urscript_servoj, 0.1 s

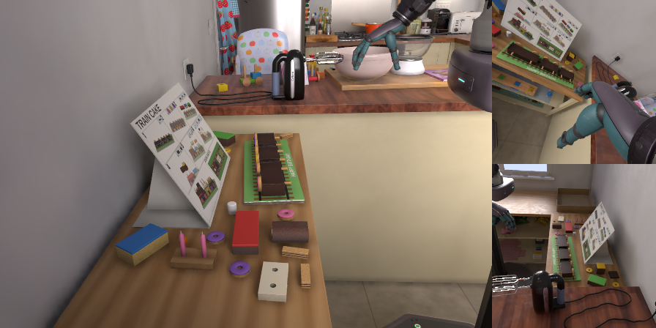R joints 96 34 27 114 43 32 -110, 283 -351 295, 0 0 -100, 100 0 0, 96, tips 15 -12 123, 21 106 124, 4 106 125, -13 107 122, -28 104 102. Torso joints 872. Base. Camera 355 858 494, 26 -88 -40, -96 -26 -4
servoj([1.6713, 0.5876, 0.4698, 1.9890, 0.7471, 0.5526, -1.9284])
rq_move(0)
set_thumb([0.015, -0.012, 0.123])
set_index([0.021, 0.106, 0.124])
set_middle([0.004, 0.106, 0.125])
set_ring([-0.013, 0.107, 0.122])
set_little([-0.028, 0.104, 0.102])
set_torso([0.872])
set_base([0.000, 0.000, 0.0000])

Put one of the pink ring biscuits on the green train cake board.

servoj([1.6718, 0.5890, 0.4689, 1.9884, 0.7463, 0.5533, -1.9286])
set_index([0.020, 0.106, 0.124])
set_middle([0.004, 0.096, 0.125])
set_ring([-0.013, 0.101, 0.122])
set_little([-0.028, 0.103, 0.103])
